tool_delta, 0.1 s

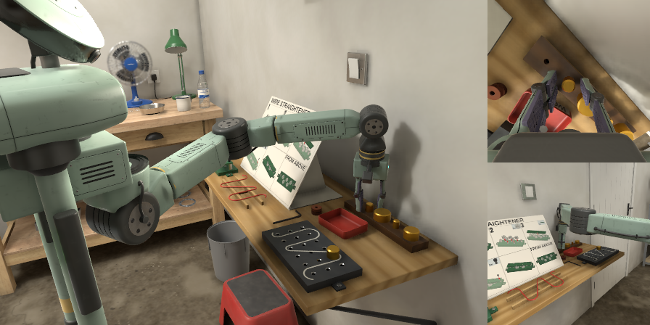R 320 492 941, 6 99 13, 91 0 -42, 40. Base. Camera 536, -2 35 94, 100 6 0

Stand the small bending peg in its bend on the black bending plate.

R500500500500500500500 B500500500
